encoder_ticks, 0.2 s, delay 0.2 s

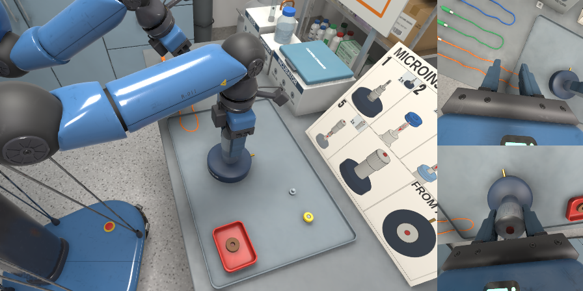R joints -32 39 56 0 -95 -166, 571 87 96, 0 0 -100, 30 -95 0, 48. L joints 4 -6 127 -14 -93 -157, 468 297 166, 44 27 -86, 52 -85 0, 37. Torso joints 785. Camera 521 -291 564, 4 62 -79, 100 -1 4
1688,2493,2680,2047,970,161,48,2097,1982,3494,1893,988,263,37,785

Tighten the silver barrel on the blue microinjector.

1688,2492,2680,2049,970,734,38,2098,1982,3495,1893,988,263,37,785
